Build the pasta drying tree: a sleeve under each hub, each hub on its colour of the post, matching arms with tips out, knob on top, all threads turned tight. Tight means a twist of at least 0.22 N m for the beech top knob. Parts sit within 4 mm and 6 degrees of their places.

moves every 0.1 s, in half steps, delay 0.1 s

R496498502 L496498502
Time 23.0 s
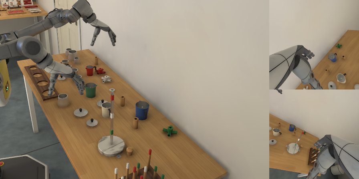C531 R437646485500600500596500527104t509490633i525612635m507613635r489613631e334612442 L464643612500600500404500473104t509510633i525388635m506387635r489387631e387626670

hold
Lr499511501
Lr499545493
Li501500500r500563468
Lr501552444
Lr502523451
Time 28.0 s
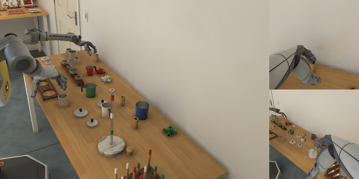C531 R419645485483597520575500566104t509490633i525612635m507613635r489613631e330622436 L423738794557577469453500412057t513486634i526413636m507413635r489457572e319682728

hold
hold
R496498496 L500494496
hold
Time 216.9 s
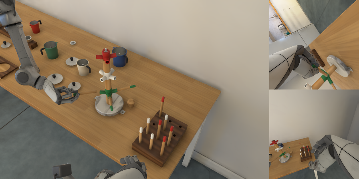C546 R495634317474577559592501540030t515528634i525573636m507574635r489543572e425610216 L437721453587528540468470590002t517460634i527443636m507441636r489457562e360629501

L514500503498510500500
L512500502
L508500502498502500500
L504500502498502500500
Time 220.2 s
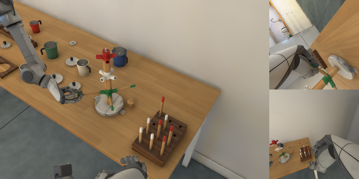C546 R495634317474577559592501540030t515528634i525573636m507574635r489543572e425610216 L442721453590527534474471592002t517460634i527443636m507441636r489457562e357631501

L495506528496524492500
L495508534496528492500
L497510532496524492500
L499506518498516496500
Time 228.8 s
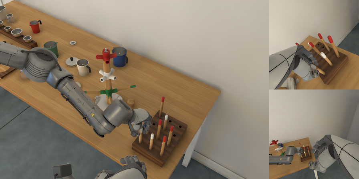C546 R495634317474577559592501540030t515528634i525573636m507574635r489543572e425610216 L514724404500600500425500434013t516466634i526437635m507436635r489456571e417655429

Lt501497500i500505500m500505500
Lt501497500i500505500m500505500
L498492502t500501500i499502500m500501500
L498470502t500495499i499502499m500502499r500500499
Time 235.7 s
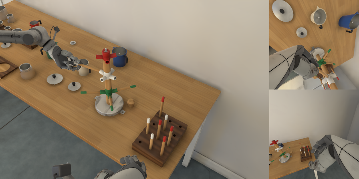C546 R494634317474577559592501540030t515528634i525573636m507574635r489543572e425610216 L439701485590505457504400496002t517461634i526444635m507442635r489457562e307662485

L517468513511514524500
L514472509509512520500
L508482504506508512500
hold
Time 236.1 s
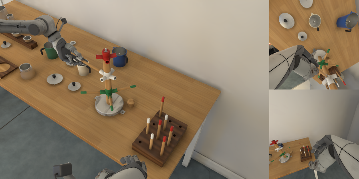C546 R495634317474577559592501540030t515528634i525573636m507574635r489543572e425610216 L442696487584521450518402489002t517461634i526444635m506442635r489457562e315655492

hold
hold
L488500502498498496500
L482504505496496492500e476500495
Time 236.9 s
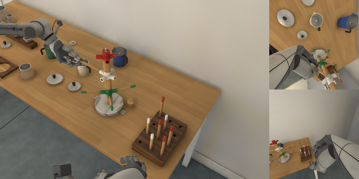C546 R495634317474577559592501540030t515528634i525573636m507574635r489543572e425610216 L439698487589511455509401494002t517461634i526444635m507442635r489457562e310656490

L490510496494492488500
hold
hold
hold
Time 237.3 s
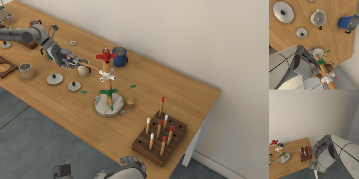C546 R495634317474577559592501540030t515528634i525573636m507574635r489543572e425610216 L438699487591503459502400498002t517461634i526444635m507442635r489457562e306660486

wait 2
L508504494502504502500
L516508489502506504500
L516508489
L508506492
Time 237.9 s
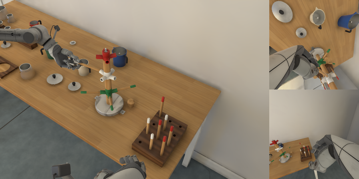C546 R494634317474577559592501540030t515528634i525573636m507574635r489543572e425610216 L439700485590504457503400497002t517461634i526444635m506442635r489457562e308661487

L506500492502502502500
L510496492502504504500
L516484497506508512500
L520474503511512522500
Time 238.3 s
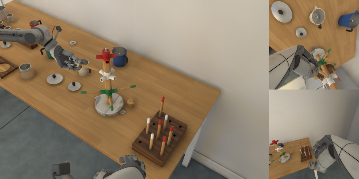C546 R494633317474577559592500540030t515528634i525573636m507574635r489543572e425610216 L440701485589506455505400496001t517461634i526444635m506443634r489457562e310661487

L522468505513514524500r500502501
L522472503511514520500i499505498
L514482499506508512500m500503498
hold
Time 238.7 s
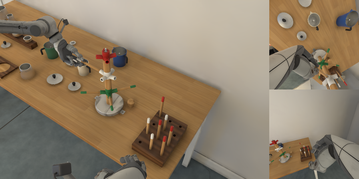C546 R495634317474577559592501540030t515528634i525573636m507574635r489543572e425610216 L444697486583522449518402488001t517461634i526444635m506443634r489459563e319654493

Lm500504498
Lt502490497
hold
hold
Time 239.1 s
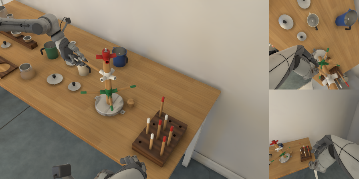C546 R494634317474577559592501540030t515528634i525573636m507574635r489543572e425610216 L445696486582524448520403486001t517460634i527444635m507442634r489459563e320653494

hold
hold
L498498500
hold
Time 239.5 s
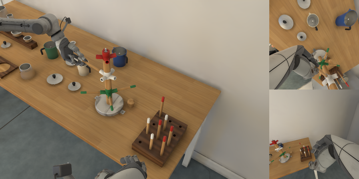C546 R495634317474577559592501540030t515528634i525573636m507574635r489543572e425610216 L445696486582524448520403486001t517460634i527444635m507442634r489459563e320653494

hold
hold
L488498506
L476498511498500498500
L472506509494494490500
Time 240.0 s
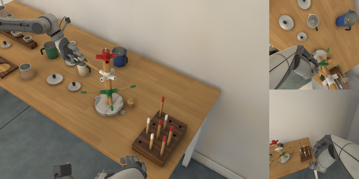C546 R495634317474577559592501540030t515528634i525573636m507574635r489543572e425610216 L443696487582524448520403486001t517460634i527444635m507442634r489459563e320653494

L472516501489488480500
L476522495487486476500
L480520495489486476500
L488510496493490484500
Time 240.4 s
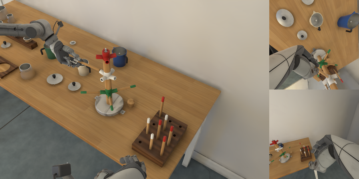C546 R494634317474577559592501540030t515528634i525573636m507574635r489543572e425610216 L439699487588510454508401494001t517460634i527444635m507442634r489459563e311657490

L494504498
hold
hold
hold
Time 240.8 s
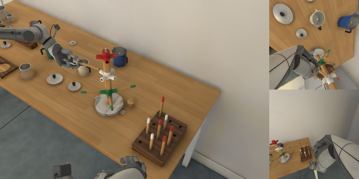C546 R495634317474577559592501540030t515528634i525573636m507574635r489543572e425610216 L438700487590505456504400496001t517460634i527444635m507442634r489459563e307660487

hold
L496498500
hold
hold
L496498500
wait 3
L506500492502502504500
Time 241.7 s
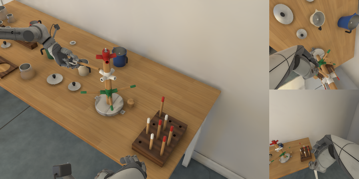C546 R495634317474577559592501540030t515528634i525573636m507574635r489543572e425610216 L438700487590505456504400496001t517460634i527444635m507442634r489459563e307660487

L512500488504504506500
L512500488502504506500
L508502490
L506502494500502502500
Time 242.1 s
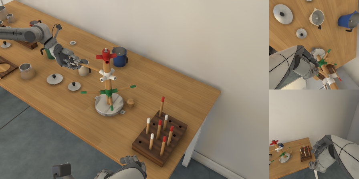C546 R495634317474577559592501540030t515528634i525573636m507574635r489543572e425610216 L440700485589509455507400495001t517460634i527444635m507442634r489459563e310660488

L504498496502502504500
L508486502506508512500
L514474505511512520500
L520468507513514524500
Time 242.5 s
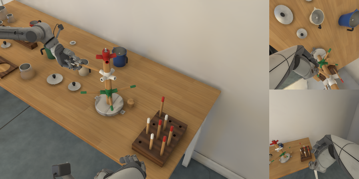C546 R494633317474577559592501540030t515528634i525573636m507574635r489543572e425610216 L441700485587513453511401493001t517460633i527444635m507442635r489459563e312659489

L518470505511512522500
L510482502507508514500
hold
hold
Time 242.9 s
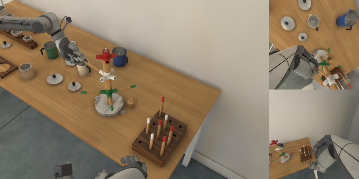C546 R495634317474577559592501540030t515528634i525573636m507574635r489543572e425610216 L444696486580528447523404484001t517460634i527444635m507442635r489459563e321652495

hold
L488496506500500498500
L480498511498500496500
L474506509494494488500
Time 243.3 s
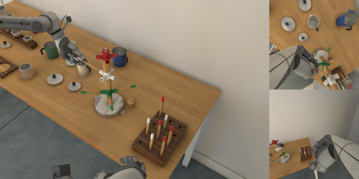C546 R494634317474577559592501540030t515528634i525573636m507574635r489543572e425610216 L443695486580528447523404484001t517460634i527444635m507442635r489459563e321652495

L474516501489488480500
L474522497487486476500
L478520495489486476500
L486512497493490486500
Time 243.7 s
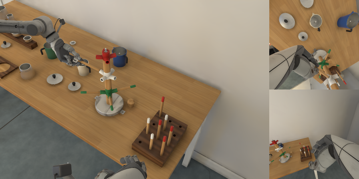C546 R495634317474577559592501540030t515528634i525573636m507574635r489543572e425610216 L439698487586516451513401491001t517460634i527444635m507442635r489459563e312655491

hold
hold
L500500500
hold
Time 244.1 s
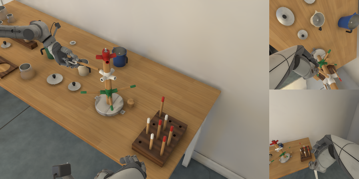C546 R495634317474577559592501540030t515528634i525573636m507574635r489543572e425610216 L438699487589509455507400495001t517460634i527444635m507442635r489459563e308658489

hold
L506502496502502502500
L516506493
L518508493
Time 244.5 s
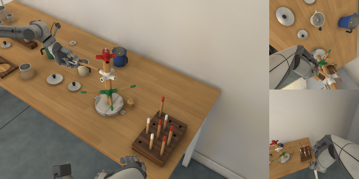C546 R494634317474577559592501540030t515528634i525573636m507574635r489543572e425610216 L438699486588510454508400494001t517460634i527444635m507442635r489459563e309658489

L510504494500500502500
L504502494502500504500
L504498496502502504500
L510486500506508512500
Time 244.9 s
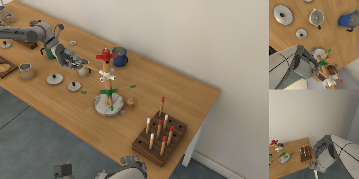C546 R495634317474577559592501540030t515528634i525573636m507574635r489543572e425610216 L441701485588512454510401493001t517460633i527444635m507442635r489459563e312659489

L516472505511514520500
L520466507513514524500
L518472505511512522500
L510482502507508514500
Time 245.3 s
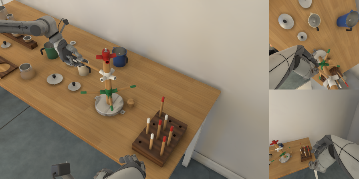C546 R494634317474577559592501540030t515528634i525573636m507574635r489543572e425610216 L443698486582524449520403486001t517460633i527444635m507442635r489459563e319654494

hold
hold
hold
L510500496500502500500
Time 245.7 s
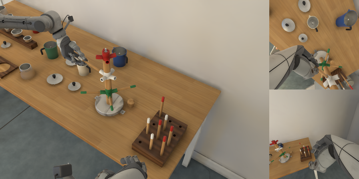C546 R495634317474577559592501540030t515528634i525573636m507574635r489543572e425610216 L445696486579531447526405483001t517460633i527444635m507442635r489459563e323651496

L522500489500504502500
L523500485
L516502487
L508500490
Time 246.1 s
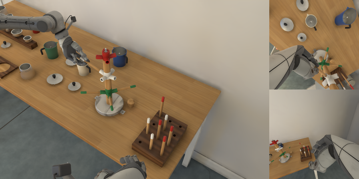C546 R495634317474577559592501540030t515528634i525573636m507574635r489543572e425610216 L448696485578532445526405482000t517460633i527444635m507442634r489459563e327652496

L506500492
hold
hold
Lt501493498i498504499m500503499
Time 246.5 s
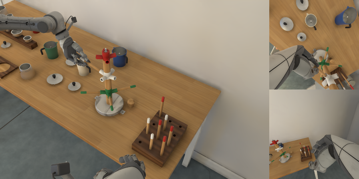C546 R494633317474577559592501540030t515528634i525573636m507574635r489543572e425610216 L448696484578532446526405482000t517459633i527444635m507443634r489459563e328653495

Lt500498500i499501500m500501500
L504498494t500501500i500500499m500499500
Li500500499
Lt500500499m500498500
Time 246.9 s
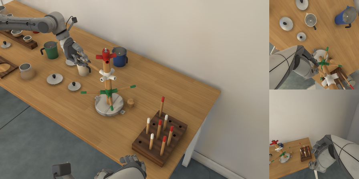C546 R494634317474577559592501540030t515528634i525573636m507574635r489543572e425610216 L449696484578532445526405482002t517461634i527442636m506443634r489459563e328653495

Lt500501500i500499500m500498500
Lt500503500i500497500m500496500
Lt499507500i500491500m500491501r500499503
Lt498511500i499485500m500487501r500499505
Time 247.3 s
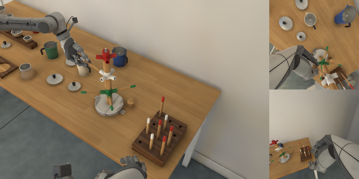C546 R495634317474577559592501540030t515528634i525573636m507574635r489543572e425610216 L449696483578532445526405482006t516462634i527441635m506440634r489459563e328653495

Lr500499505
Li499493500r500498505
Lt500501500i499499500
L494498502i499500500
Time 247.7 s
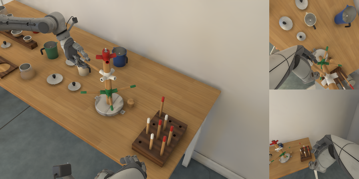C546 R495634317474577559592501540030t515528634i525573636m507574635r489543572e425610216 L449696484578531445526405482030t515473634i526426635m507427635r489458569e328653495

L477494515
L453490530
L428484547500502500500
L416472555502504500500
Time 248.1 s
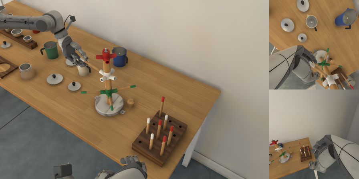C546 R495634317474577559592501540030t515528634i525573636m507574635r489543572e425610216 L445695486578532446526405482030t515473634i525426635m507427635r489457571e324651496

L436436542512514498500e453430522
L467402519522526497500
L502382494526530497500
L523382475526530497500
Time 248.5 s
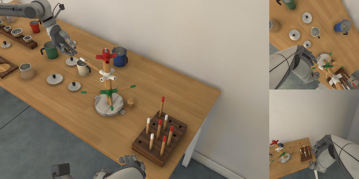C546 R494633317474577559592500540030t515528634i525573636m507574635r489543572e425610216 L432684494573535441523407473030t515473634i525426635m507427635r489457571e313638500

L542388458526530495500
L552396450526528495500
L564410440524528495500
L572424433526530495500
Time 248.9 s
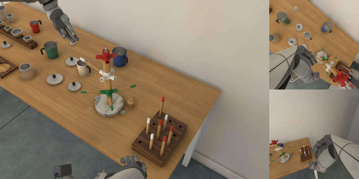C546 R495634317474577559592501540030t515528634i525573636m507574635r489543572e425610216 L439662487561545435513413452030t515473634i525426635m507427635r489457571e323628504

L581442427526530495500
L587454423528530495500
L591470419528530495500
L591484417528528495500
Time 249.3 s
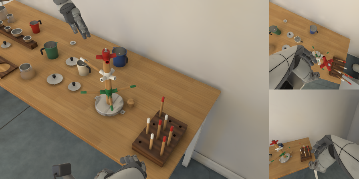C546 R495634317474577559592501540030t515528634i525573636m507574635r489543572e425610216 L456649473548557433499424435030t515473634i525426635m507427635r489457571e346626505

L591498417526528497500
L589508419526528497500
L589520421528528497500
L587532421528526497500
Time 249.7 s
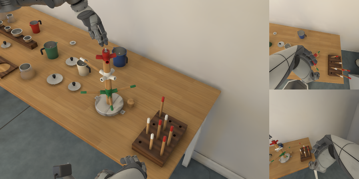C546 R495634317474577559592501540030t515528634i525573636m507574635r489543572e425610216 L475649456535569437483438423030t515473634i525426635m507427635r489457571e372626498

L585542423528526497500
L583550427528526497500
L579558429528526497500e587502429
L575564431530526499500
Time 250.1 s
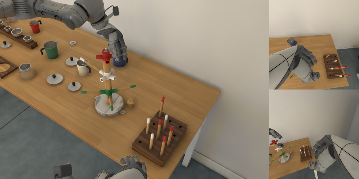C546 R495634317474577559592501540030t515528634i525573636m507574635r489543572e424610216 L493657441523581446466455418030t515473634i525426635m507427635r489457571e394627485

L570572435530528499500
L568580437530528499500
L562590444532528501500
L556596448534528501500e558518404
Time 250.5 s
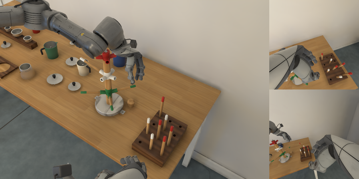C546 R495634317474577559592501540030t515528634i525573636m507574635r489543572e424610216 L509672427513591461450472418030t515473634i525426635m507427635r489457571e410628469

L546604454536528503500e548522402
L539604463536528503500e540528400
L525598473532526503500e529534411
L515586481528522501500e517534425
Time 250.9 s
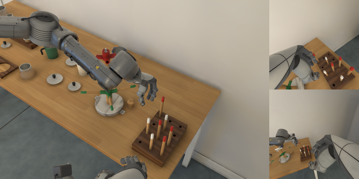C546 R495634317474577559592501540030t515528634i525573636m507574635r489543572e424610216 L520692418503599483434490426030t515473634i525426635m507427635r489457571e420631450

L504566492520516501500
L498546498514510499500
L496524502
L496510502502500500500
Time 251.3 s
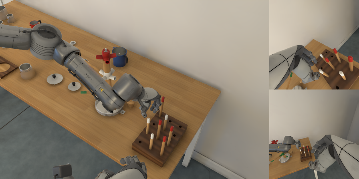C546 R495634317474577559592501540030t515528634i525573636m507574635r489543572e425610216 L522706416500600499425500434030t515473634i525426635m507427635r489457571e423636439

hold
hold
hold
hold
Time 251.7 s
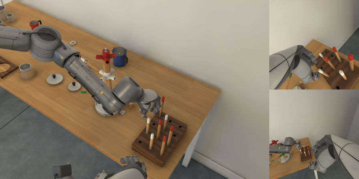C546 R495634317474577559592501540030t515528634i525573636m507574635r489543572e425610216 L522708416500600500425500434030t515473634i525426635m507427635r489457571e423637438

L496520502i500501500m500501500
L496544504498500500500t500497500i500504500m500504500
L496556502
L496554502i500504500m500504500
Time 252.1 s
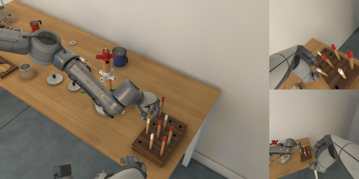C546 R495634317474577559592501540030t515528634i525573636m507574635r489543572e425610216 L522714417500600499425499434027t515471634i525429635m506429635r489457571e422640436

L496548500t500498500i500504500m500504500
L496542502t500498500i500504500m500504500
L496524500t500497500i500504500m500504500
L496510500i500504500m500504500
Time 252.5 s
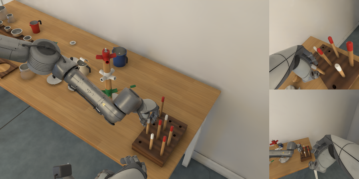C546 R495634317474577559592501540030t515528634i525573636m507574635r489543572e425610216 L522724417500600499425499434019t515469634i526434635m506434635r489457571e421646430

Lt500497500i500504500m500504500
L496498502500500500500t500497500i500505500m500504500
Li500505500m500504500
Lt500497501i500505500m500504500
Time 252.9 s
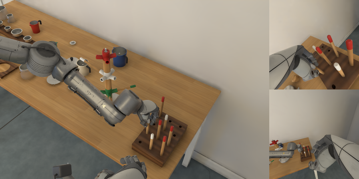C546 R495634317474577559592501540030t515528634i525573636m507574635r489543572e425610216 L522724416500600499425499434010t516465634i526439635m506439635r489457571e421647428

Lt500497501i500505500m500504500
Lt501496500i500504500m500505500
L494496502i500501499m500501499
Lt501491497i499503498m500502498r500500499
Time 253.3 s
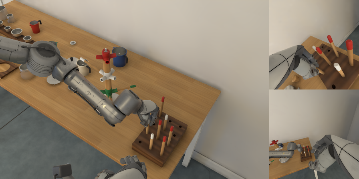C546 R495634317474577559592501540030t515528634i525573636m507574635r489543572e425610216 L523724416500600499425499434005t516464635i526443636m507443636r489457571e421647428

L494496502t501486495i498505497m500504496r500500497
Lt501486496i498507498m500506497
Lt501487496m499507497r500500497
Lt501488496i498507497r500500497
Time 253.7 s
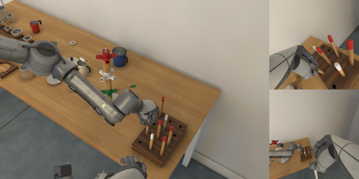C546 R495634317474577559592501540030t515528634i525573636m507574635r489543572e425610216 L522724417500600499425499434002t517461634i526443635m507442635r489456568e421646429

L496482500t501488496r500500497e506486502
L496456500t501488496r500499497
L496424502t500488496r500499497
L496398502t500488496r500499497
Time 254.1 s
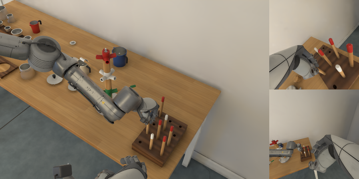C546 R495634317474577559592501540030t515528634i525573636m507574635r489543572e425610216 L522719416500600499425500434002t517461634i525443635m506443635r489456564e422644432

L496380502t500488496r500499497e512436542
L496372502t500488496e513428536
L490394500506508508500t500488496r500499499
L482440497517520519500t500488496r500499499
